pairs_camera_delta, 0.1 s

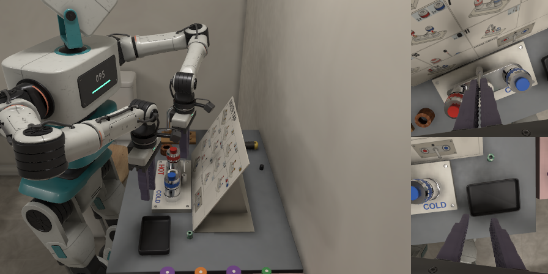R -167 157 1039, -3 85 53, -22 51 -83, 37. L -72 56 1212, -3 85 53, -22 51 -83, 5. Base. Camera 840, 3 -85 -53

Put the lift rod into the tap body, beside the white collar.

R: position x=+0 y=+0 z=+0 rotation rx=+0.0 ry=+0.1 rz=-0.1 | L: position x=+0 y=+8 z=+5 grip=-4 | base forward=+0 left=+0 turn_left=+0.0
